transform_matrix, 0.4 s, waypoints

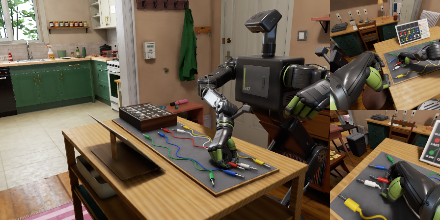R 530 310 10, -7 50 -86, 98 17 2, 2, tips 18 33 106, 19 57 108, 7 44 73, -10 40 64, -21 39 58. L 408 434 201, 4 -51 -86, -100 -3 -3, 12, tips 17 -28 106, 17 -67 108, 7 -44 74, -10 -40 66, -22 -39 59. Base. Camera 1120 924 450, -47 -84 -27, -87 49 -3
right matrix: -0.161 0.985 -0.067 0.530 0.850 0.172 0.498 0.310 0.502 0.023 -0.865 0.010; gripper: 0.002; thumb: 0.018 0.033 0.106; index: 0.019 0.057 0.108; middle: 0.007 0.044 0.073; ring: -0.010 0.040 0.064; little: -0.021 0.039 0.058
left matrix: 0.016 -0.999 0.042 0.408 -0.859 -0.035 -0.511 0.434 0.512 -0.028 -0.859 0.201; gripper: 0.012; thumb: 0.017 -0.028 0.106; index: 0.017 -0.067 0.108; middle: 0.007 -0.044 0.074; ring: -0.010 -0.040 0.066; little: -0.022 -0.039 0.059
base: 0.000 0.000 0.000

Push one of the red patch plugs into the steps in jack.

right matrix: -0.253 0.967 -0.019 0.532 0.886 0.239 0.398 0.289 0.390 0.084 -0.917 0.073; gripper: 0.000; thumb: 0.018 0.038 0.103; index: 0.020 0.051 0.105; middle: 0.007 0.044 0.069; ring: -0.010 0.040 0.060; little: -0.020 0.040 0.054
left matrix: 0.016 -0.999 0.042 0.408 -0.859 -0.035 -0.511 0.433 0.512 -0.028 -0.859 0.202; index: 0.018 -0.066 0.107; middle: 0.006 -0.044 0.073; little: -0.021 -0.039 0.058
base: 0.000 -0.001 0.000
